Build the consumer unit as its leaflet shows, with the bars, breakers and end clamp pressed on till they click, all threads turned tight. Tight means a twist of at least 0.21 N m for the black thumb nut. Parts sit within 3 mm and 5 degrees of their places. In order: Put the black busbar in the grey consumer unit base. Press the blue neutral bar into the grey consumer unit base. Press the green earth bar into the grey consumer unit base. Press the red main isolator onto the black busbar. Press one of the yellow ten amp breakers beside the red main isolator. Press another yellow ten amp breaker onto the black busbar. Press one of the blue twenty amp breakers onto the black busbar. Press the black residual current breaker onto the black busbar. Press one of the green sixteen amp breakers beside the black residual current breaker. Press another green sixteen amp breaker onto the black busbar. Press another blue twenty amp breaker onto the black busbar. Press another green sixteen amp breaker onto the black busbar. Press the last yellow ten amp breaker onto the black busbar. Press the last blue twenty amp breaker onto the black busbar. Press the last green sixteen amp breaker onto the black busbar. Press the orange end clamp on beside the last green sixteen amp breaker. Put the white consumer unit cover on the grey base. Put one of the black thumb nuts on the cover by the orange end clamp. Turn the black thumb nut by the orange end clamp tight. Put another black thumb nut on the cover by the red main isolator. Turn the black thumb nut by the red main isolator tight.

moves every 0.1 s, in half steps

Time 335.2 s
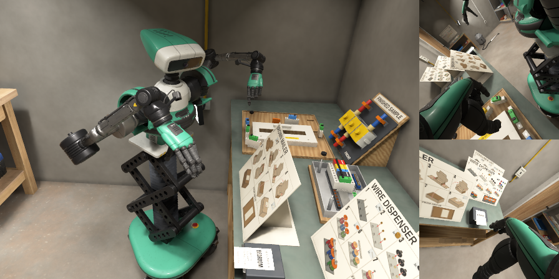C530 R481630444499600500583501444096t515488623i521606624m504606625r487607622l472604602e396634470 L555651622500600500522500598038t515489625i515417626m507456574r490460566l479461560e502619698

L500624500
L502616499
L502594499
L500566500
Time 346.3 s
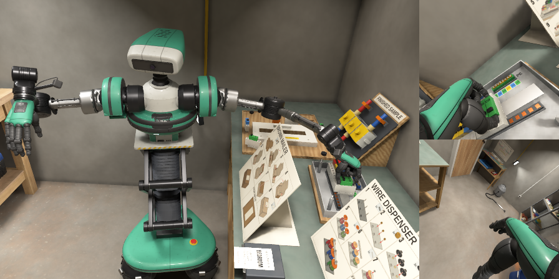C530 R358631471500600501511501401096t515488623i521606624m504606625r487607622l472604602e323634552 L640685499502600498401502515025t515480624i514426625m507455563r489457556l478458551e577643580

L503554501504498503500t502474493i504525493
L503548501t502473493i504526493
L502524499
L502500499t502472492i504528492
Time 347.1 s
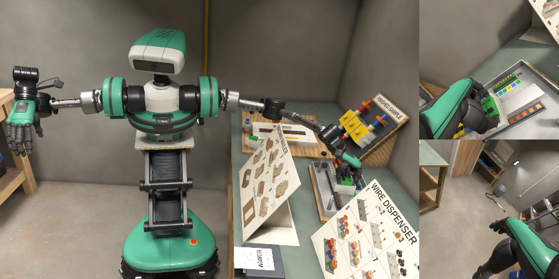C530 R360630471499600501511501401096t515488623i521606624m504606625r487607622l472604602e323634552 L640685499501600500401501514025t516481624i515427625m507455563r489457556l478458551e577644579

Lt501482496i502516496
L500494500t501484497i502514497
L500492500t501485497i501512498
Lt501483496i501514497
Lt501478495i502520495
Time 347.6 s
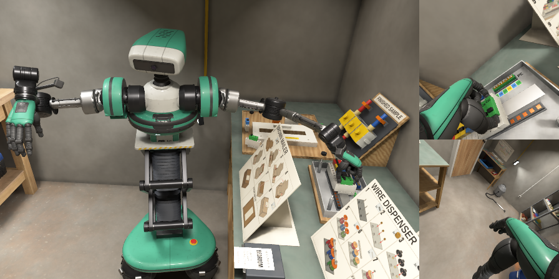C530 R360630471499600501511501401096t515488623i521606624m504606625r487607622l472604602e323634552 L640684499501600499401501514025t516481624i515426625m507455563r489457556l478458551e577643579

Lt501476494i502523494
Lt502474493i503525493
L500498500
L500490500t502475494i504524494
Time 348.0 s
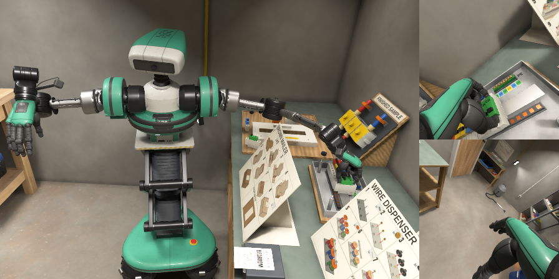C530 R360630471499600501511501401096t515488623i521606624m504606625r487607622l472604602e323634552 L640684499500600499401500514024t515480624i515426625m507455563r489457556l478458551e577643579

L498486501t501476494i503523494
L498488501t502477494i503522494
Lt501479495i502521495
Lt501480496i502519496
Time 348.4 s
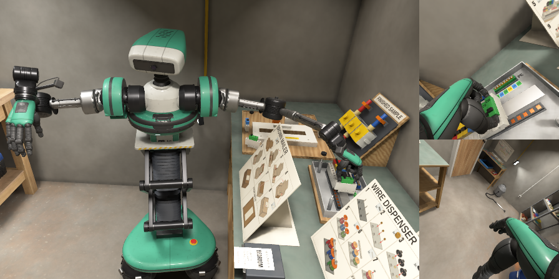C530 R360630471499600501511501401096t515488623i521606624m504606625r487607622l472604602e323634552 L640682499500600499401501514025t515480624i515426625m507455563r489457556l478458551e577643579

Lt501481496i502518496
Lt501482496
L501502502500502500500t501483497i503517497
L502508504499504498500i502516497
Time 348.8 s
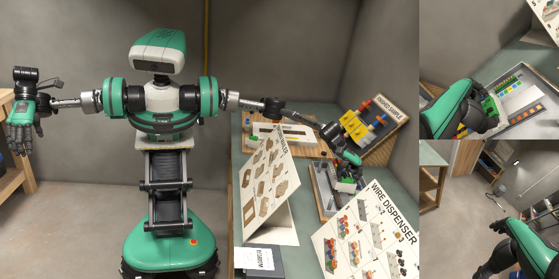C530 R360630471499600501511501401096t515488623i521606624m504606625r487607622l472604602e323634552 L640683499500600500401500514025t515480624i515426625m507455563r489457556l478458551e577643579

L501510502499504498500t501482496i502517496
L498510501
L500510500
L500510500
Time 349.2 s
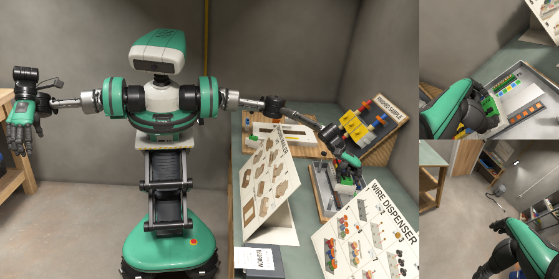C530 R360630471499600501511501401096t515488623i521606624m504606625r487607622l472604602e323634552 L640685499501600499401501516025t515480624i515426625m507455563r489457556l478458551e577642581

Lt501480496i503519496
L501506502t502477494i503521495
Lt502475493i503523494
hold
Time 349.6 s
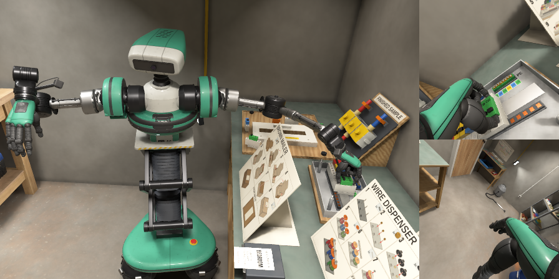C530 R360630471499600501511501401096t515488623i521606624m504606625r487607622l472604602e323634552 L640685499501600499401501516025t516480624i515426625m507455563r489457556l478458551e577642581

L500508500
L500520500
L500534500
L501544502t501476494
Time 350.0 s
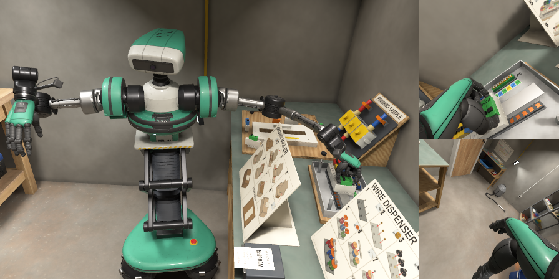C530 R359630471500600501511501401096t515488623i521606624m504606625r487607622l472604602e323634552 L640685499502600498401502516025t516480624i515426625m507455563r489457556l478458551e577642581

L503554501
L503554501
L503550501t501475494i503525493
L503524501t502473494i504527493
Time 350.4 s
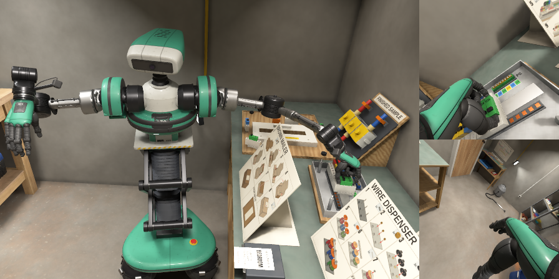C530 R358631471500600501511501401096t515488623i521606624m504606625r487607622l472604602e323634552 L640685499502600497401502516024t516480624i515426625m507455563r489457556l478458551e577642581

L503498501t502471492i504529491
L502494499t502471492i504530491
L502494499t502472492i503527492
Lt501473493i502524493
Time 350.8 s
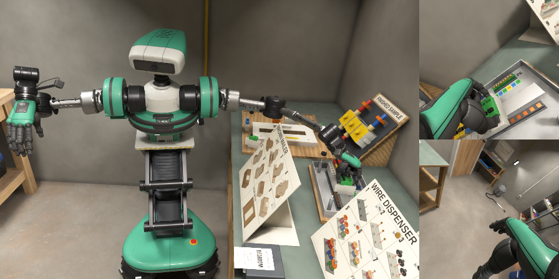C530 R360630471499600501511501401096t515488623i521606624m504606625r487607622l472604602e323634552 L640685499501600499401501516025t516481624i516427625m507455563r489457556l478458551e577642581

L500494500t501476494i501521494
Lt500483497i501515497
Lt501494499i502505499
Lt501500500i502500500
Lt501501500i501499500
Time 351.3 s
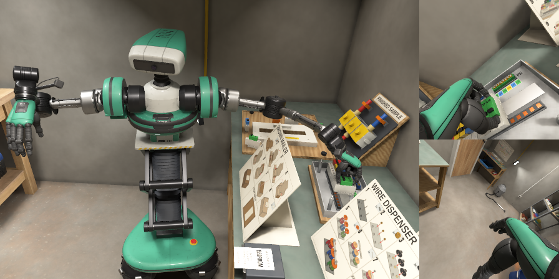C530 R360630471499600501511501401096t515488623i521606624m504606625r487607622l472604602e323634552 L640685499501600499401501516027t516482625i516426625m507455563r489457556l478458551e577642581

Lt500501500i500498500
Lt500501500i500498500
Lt500506499i500494500m500501502r500501501l500501501
Lt499507500i499493500m500501506r500500503l500500503
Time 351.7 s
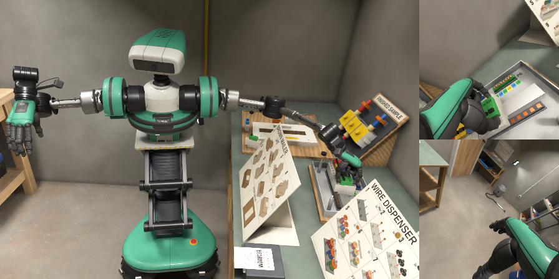C530 R360630471499600501511501401096t515488623i521606624m504606625r487607622l472604602e323634552 L640684499501600499401501516031t516485624i516423625m507455563r489457556l478458551e577642581

Lt499505500i499495500m500502507r500502506l500501504
Lm500501507r500501503l501502506
Lm500500506r501503504
Lt500499500r501502504l501500502
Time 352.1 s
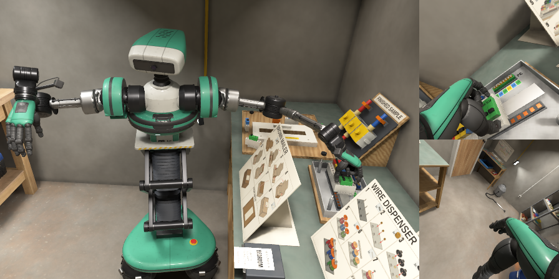C530 R360630471499600501511501401096t515488623i521606624m504606625r487607622l472604602e323634552 L640684499501600499401501516037t515490624i515418625m507457572r490459561l478460557e577642581

L500498500l501500502
L500480500r500500502
L496454502r500499501
L485422505500498500500r499499501l500501501e504464507
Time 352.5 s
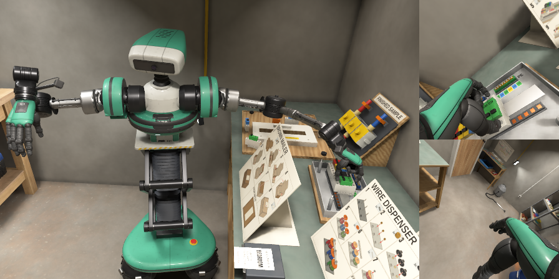C530 R360630471499600501511501401096t515488623i521606624m504606625r487607622l472604602e323634552 L640681499501600499401501516037t515489624i515418625m507457574r491460565l479460559e577641581

L471400508500496500500e505452513
L457386513501494502500r500500501e501454511
L447386516501492502500e500474504
L433392518501490502500e498458514
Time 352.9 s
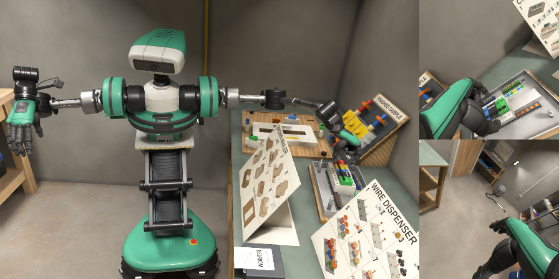C530 R360630471499600501511501401096t515488623i521606624m504606625r487607622l472604602e323634552 L634662501501600499401501513037t515489624i515418625m507457574r490460566l479461560e578632583

L417408522501488502500e494420528
L402420528503486501500e487402540
L393434532501484502500e483420538
L386444531501484502500e477420534
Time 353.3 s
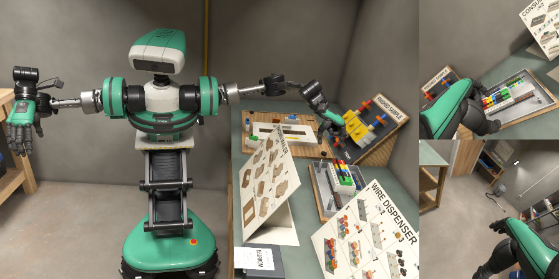C530 R360630471499600501511501401096t515488623i521606624m504606625r487607622l472604602e323634552 L614642506502600499400502503037t515489624i515418625m507457574r490460566l479461560e576617589

L383456530502484504500e464404534
L379464530502482504500e449386533
L377472531502482504500e438388527
L374478530501482502500e432396521
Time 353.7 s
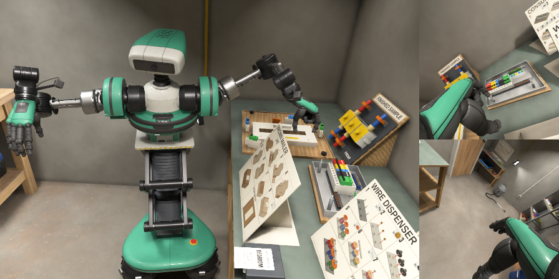C530 R360630471499600501511501401096t515488623i521606624m504606625r487607622l472604602e323633552 L590634512502600500400502491037t515489624i515418625m507457574r490460566l479461560e567596596

L372486531500482504500e441422512
L372490531500482504500e458448506
L375494532502482504500e467464497
L379498530502482504500e469466491
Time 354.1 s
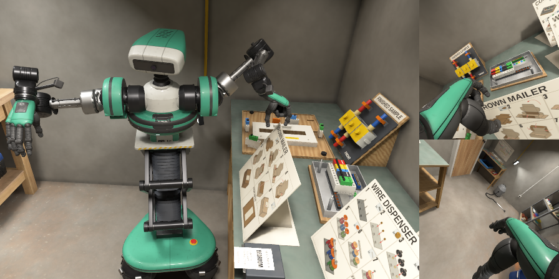C530 R360630471499600501511501401096t515488623i521606624m504606625r487607622l472604602e323633552 L564632519501600500402501478037t515489624i515418625m507457574r490460566l479461560e557583597

L384500528502482504500e477472485
L406498523500486504500e483480484
L434500516501490502500e487484488
L466500508e492490493
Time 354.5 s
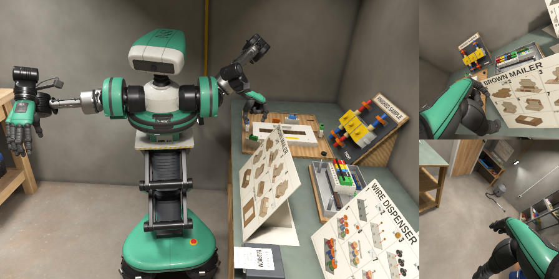C530 R360630471499600501511501401096t515488623i521606624m504606625r487607622l472604602e323633552 L545632524501600500405501469037t515489624i515418625m507457574r490460566l479461560e552578595

Le498496496
hold
L500500500499500503500
hold
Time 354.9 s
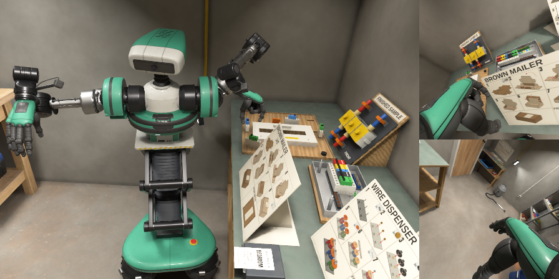C530 R360630471499600501511501401096t515488623i521606624m504606625r487607622l472604602e323634552 L544632524500600500405500468037t515489624i515418625m507457574r490460566l479461560e552578594

hold
B500500504
B501499512
B502498521
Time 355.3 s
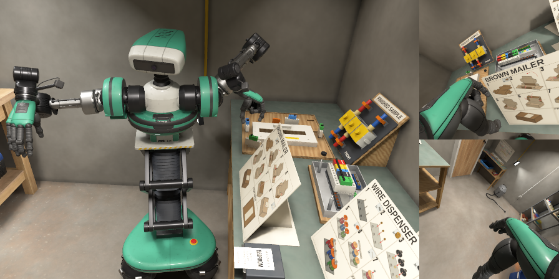C530 R361630470499600501512501401096t515488623i521606624m504606625r487607622l472604602e324634551 L544632525500600500406500467037t515489624i515418625m507457574r490460566l479461560e552578596

B503497530
B504497538
B505496546
B506495553
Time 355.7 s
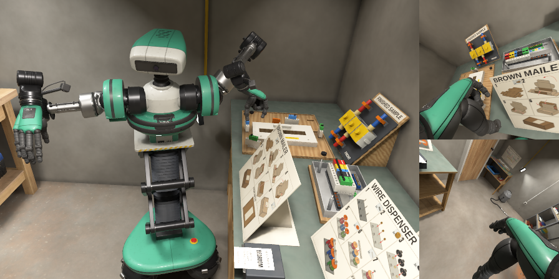C530 R373630460499600501522501403096t515488623i521606624m504606625r487607622l472604602e327634536 L549632534500600500410500457037t515489624i515418625m507457574r490460566l479461560e549578604

B506494561
B507494567
B507494573
B508494577
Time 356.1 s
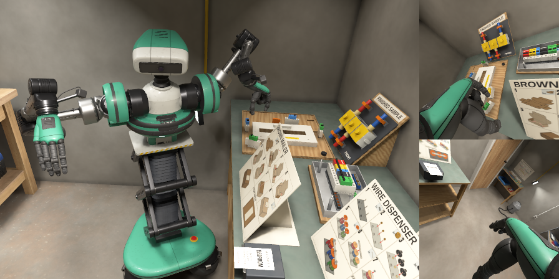C530 R392630447499600501538501407096t515488623i521606624m504606625r487607622l472604602e337634512 L555632548500600500417500443037t515489624i515418625m507457574r490460566l479461560e543578620

B508493582
B509493585
B509493587
B510493588
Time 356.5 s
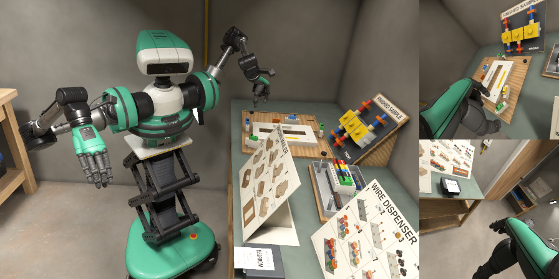C530 R429630433499600500561501420096t515488623i521606624m504606625r487607622l472604602e356633484 L559632573500600500435500424037t515489624i515418625m507457574r490460566l479461560e530578637

B509492588
B509492587
B509493586
B509493584
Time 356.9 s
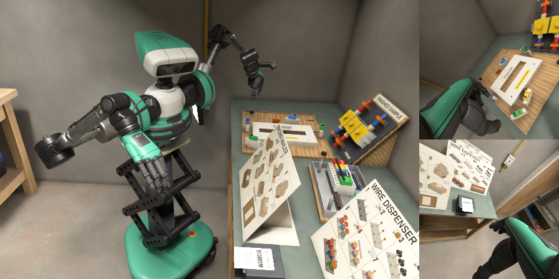C530 R465630428499600500578501438096t515488623i521606624m504606625r487607622l472604602e382633460 L557632596500600500456500410037t515489624i515418625m507457574r490460566l479461560e513578652

B508494580
B508494576
B508494571
B507494565
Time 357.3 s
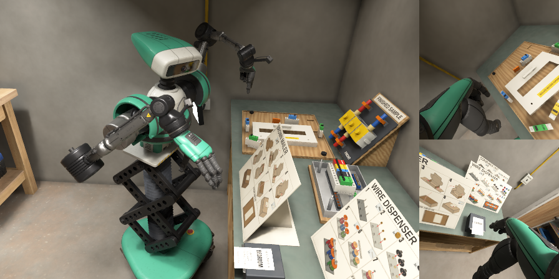C530 R498630432499600500590501456096t515488623i521606624m504606625r487607622l472604602e409633445 L551632616500600500477500403037t515489624i515418625m507457574r490460566l479461560e496578661

B505495558
B505496551
B504496544
B504497536
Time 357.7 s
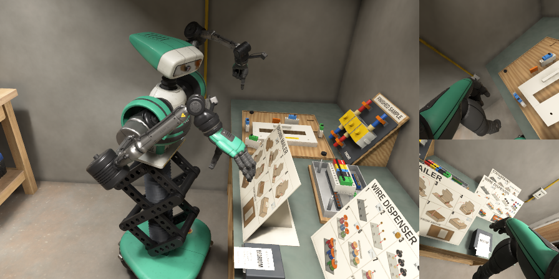C530 R519630439499600500595501470096t515488623i521606624m504606625r487607622l472604602e430633439 L544632629500600500491500400037t515489624i515418625m507457574r490460566l479461560e483578665

B503497527
B502498518
B501499509
hold
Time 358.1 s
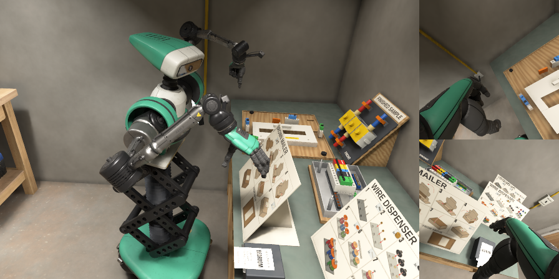C530 R527631442499600500597501476096t515488623i521606624m504606625r487607622l472604602e438633437 L541632633500600500497500400037t515489624i515418625m507457574r490460566l479461560e478578666

hold
hold
hold
L518502513
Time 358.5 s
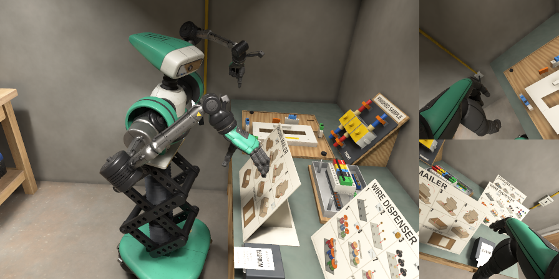C530 R527630443499600500597501476096t515488623i521606624m504606625r487607622l472604602e438634437 L541632633500600500497500400037t515489624i515418625m507457574r490460566l479461560e478578666

L540508529
L556536539
L559568542
L551596534502500499500
